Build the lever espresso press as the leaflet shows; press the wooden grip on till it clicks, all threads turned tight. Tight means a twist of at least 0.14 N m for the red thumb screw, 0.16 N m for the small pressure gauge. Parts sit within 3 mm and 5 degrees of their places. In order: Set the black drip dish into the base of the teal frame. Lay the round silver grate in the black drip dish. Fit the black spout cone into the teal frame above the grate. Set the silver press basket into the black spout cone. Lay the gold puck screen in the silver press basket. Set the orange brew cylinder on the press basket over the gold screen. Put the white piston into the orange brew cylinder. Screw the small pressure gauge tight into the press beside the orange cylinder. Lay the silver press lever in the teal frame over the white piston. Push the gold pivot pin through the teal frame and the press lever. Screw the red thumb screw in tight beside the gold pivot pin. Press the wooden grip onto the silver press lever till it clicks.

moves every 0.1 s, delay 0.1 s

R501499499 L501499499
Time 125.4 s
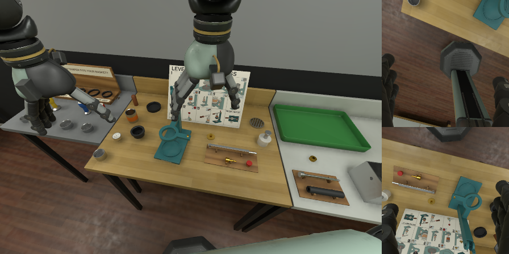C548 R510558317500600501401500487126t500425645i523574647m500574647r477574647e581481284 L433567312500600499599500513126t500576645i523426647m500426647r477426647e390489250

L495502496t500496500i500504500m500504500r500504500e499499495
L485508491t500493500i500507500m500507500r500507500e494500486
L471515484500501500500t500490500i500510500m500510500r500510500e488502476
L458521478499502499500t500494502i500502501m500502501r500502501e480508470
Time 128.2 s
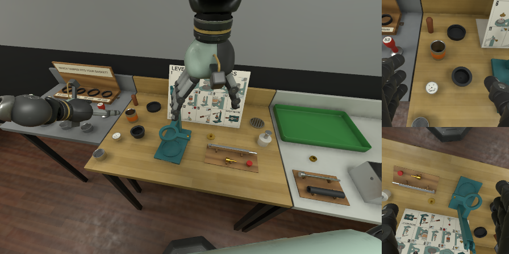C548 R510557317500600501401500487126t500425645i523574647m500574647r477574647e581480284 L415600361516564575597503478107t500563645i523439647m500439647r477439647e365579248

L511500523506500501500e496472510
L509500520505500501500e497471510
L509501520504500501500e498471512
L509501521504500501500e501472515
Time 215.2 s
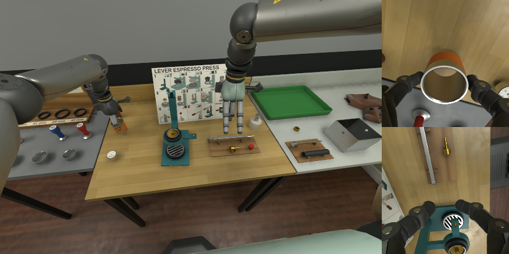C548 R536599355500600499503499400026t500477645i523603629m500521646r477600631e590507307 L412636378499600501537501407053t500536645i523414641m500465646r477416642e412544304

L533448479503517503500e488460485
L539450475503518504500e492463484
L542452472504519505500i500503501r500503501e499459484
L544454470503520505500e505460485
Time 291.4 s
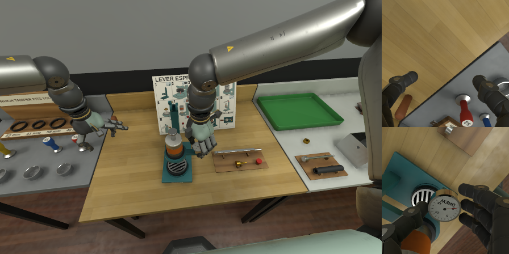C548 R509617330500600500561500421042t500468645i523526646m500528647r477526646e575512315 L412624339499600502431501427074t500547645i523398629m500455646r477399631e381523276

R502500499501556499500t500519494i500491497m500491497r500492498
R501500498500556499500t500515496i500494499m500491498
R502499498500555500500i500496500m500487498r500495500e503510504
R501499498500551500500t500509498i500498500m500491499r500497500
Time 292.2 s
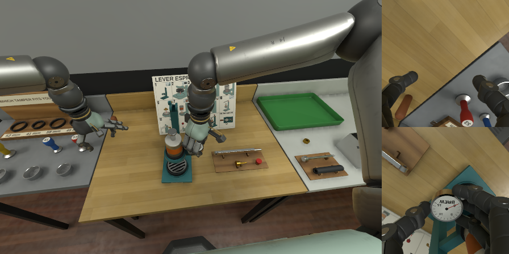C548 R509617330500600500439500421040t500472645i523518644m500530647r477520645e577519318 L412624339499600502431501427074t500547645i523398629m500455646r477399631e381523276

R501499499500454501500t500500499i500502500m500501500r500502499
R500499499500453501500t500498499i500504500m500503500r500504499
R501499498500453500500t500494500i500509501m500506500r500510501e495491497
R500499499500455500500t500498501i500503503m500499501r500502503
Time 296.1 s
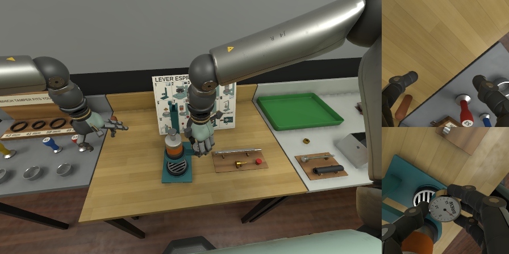C548 R509617330500600500564500423038t500471645i523511647m500527647r477517646e574512315 L412624339499600502431501427074t500547645i523398629m500455646r477399631e381523276

R500499499500553500500
R500498499501555500500e503509504
R500499499501555500500i500490496r500490496
R500499500500552500500
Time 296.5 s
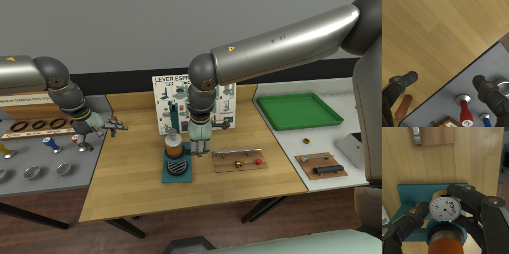C548 R509617330500600500499500400038t500471645i523511647m500527647r477517647e576516317 L412624339499600502431501427074t500547645i523398629m500455646r477399631e380523276

R500498500500540500500e502505502
R500498500500526500500
R500498501501513500500i500495497m500488497r500487495
R500498501501505500500
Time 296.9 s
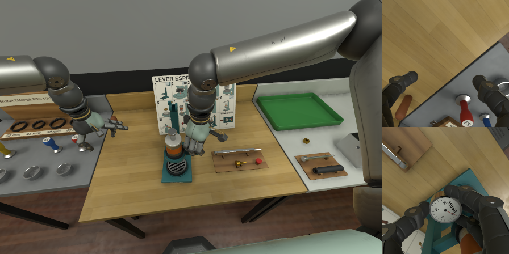C548 R509617330500600500444500417038t500471644i523507646m500527647r477518647e577518318 L412624339499600502431501427074t500547645i523398629m500455646r477399631e380523276

Ri500498499m500487497r500486495
R499498501500501500500
hold
Rt500520493i500497498m500486496r500484494
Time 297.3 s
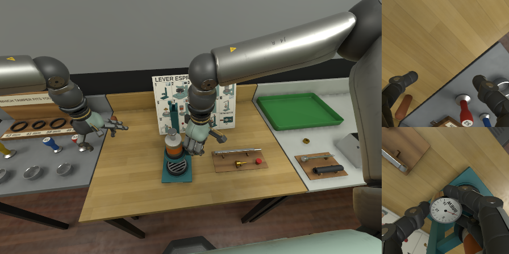C548 R509617330500600500441500419038t500472644i523507646m500527647r477519647e577519318 L412624339499600502431501427074t500547645i523398629m500455646r477399631e381523276

R500498501501504500500t500522493i500496498m500485496r500483494
R500498501501507500500
R499498501500509500500
R499498501500509500500
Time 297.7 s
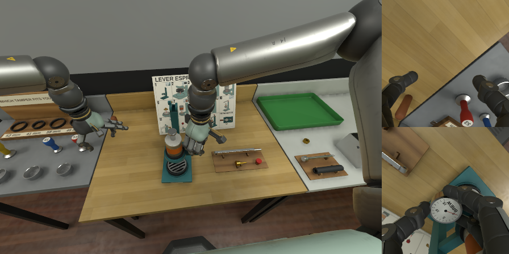C548 R509617330500600500437500422037t500472644i523506645m500527647r477519647e577519318 L412624339499600502431501427074t500547645i523398629m500455646r477399631e381523276

Ri500499499r500482493
R499498501501503500500
hold
hold
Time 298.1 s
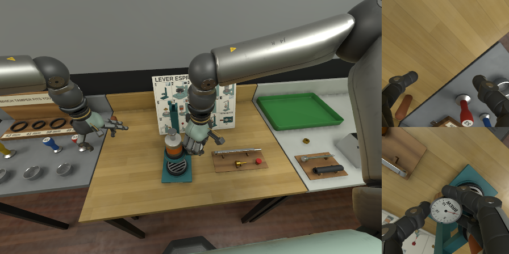C548 R509617330500600500432500427037t500472644i523505645m500527647r477519647e577519318 L412624339499600502431501427074t500547645i523398629m500455646r477399631e380523276

Rt500516495m500488497r500486495
R499498501500502500500t500506499m500496499r500495499
Rt500499500m500501500r500501500
R499496501501501500500i500501500
R499488501t500499500i500502500
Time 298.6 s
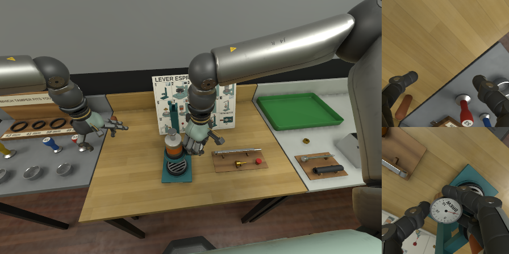C548 R509617330500600500431500428040t500471645i523505645m500529647r477521647e577519318 L412624339499600502431501427074t500547645i523398629m500455646r477399631e380523276

R499480501i500501500
R502477502500497501500t500498500i500502500m500501500r500500499
R508480503500493500500t500495500i500506500m500505500r500506500e505481490
R523487506500488500500i500511501m500504500r500509500e514480486
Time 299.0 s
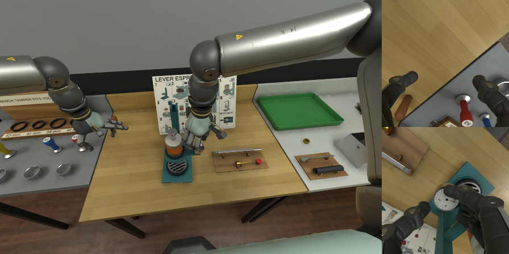C548 R510610330499600501433500426041t500470645i523508645m500529647r477521647e579516316 L412624339499600502431501427074t500547645i523398629m500455646r477399631e381523276

R537493510500484501500i500514501m500502500e527489485
R548500515499481501500t500499501i500515501m500499500e536500487
R553507518500480501500t500501501i500513501m500498500e536508489
R554516520500480500500t500502500i500509500m500497500e536516492
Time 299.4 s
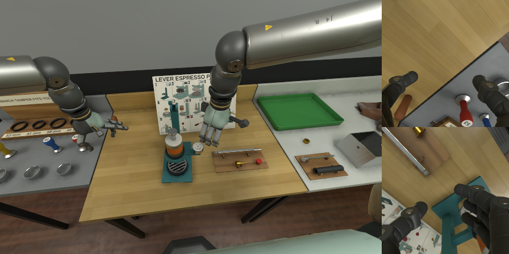C548 R526608336499600500453499412048t500466645i523523646m500532647r477529647e590511310 L412624339499600502431501427074t500547645i523398629m500455646r477399631e381524276

R552522520500480500500m500498500e530518493
R548531518500479499500
R542537516501478499500t500501500
R533540512501479500500e517531503
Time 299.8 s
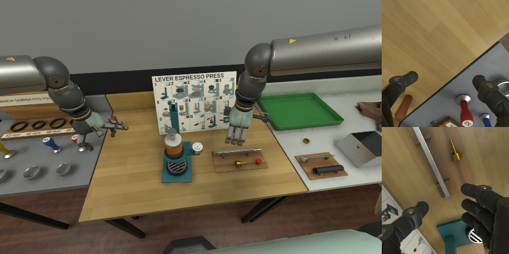C548 R547619345499600499482499402044t500468645i523529646m500530647r477530647e604518306 L412624339499600502431501427074t500547645i523398629m500455646r477399631e380523276

R523539508501482500500e512534506
R513530503501486499500e504523506
R505520500501490500500e498511505
R501510499501495500500e498506503
